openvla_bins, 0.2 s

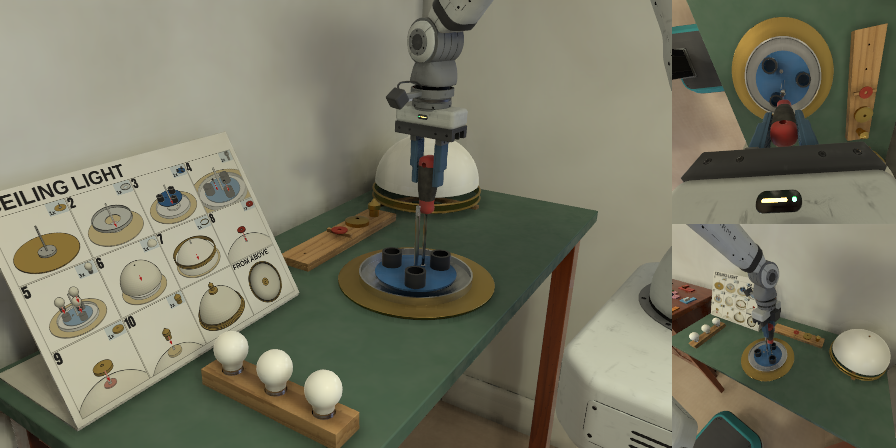R 156 -80 1041, 0 93 37, -75 -24 61, 31. Base. Camera 497, -1 -93 -37

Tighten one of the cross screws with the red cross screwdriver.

128 128 128 128 203 158 50 128 128 128
